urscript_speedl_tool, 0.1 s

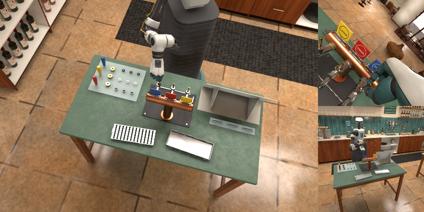R 77 1277 823, 0 100 -6, 1 -6 -100, 0, tips 15 36 123, 16 54 124, 7 45 63, -10 43 56, -22 42 51. Base. Camera 1552, 5 89 45, 100 -6 0

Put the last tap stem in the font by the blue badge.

speedl(in_tool([0.001, 0.002, 0.010, -0.16, 0.07, 0.00]), a=5)
rq_move(254)
set_thumb([0.000, 0.000, 0.000])
set_index([0.000, 0.000, 0.000])
set_middle([0.000, 0.000, 0.000])
set_ring([0.000, 0.000, 0.000])
set_little([0.000, 0.000, 0.000])
set_base([0.000, 0.000, 0.00])
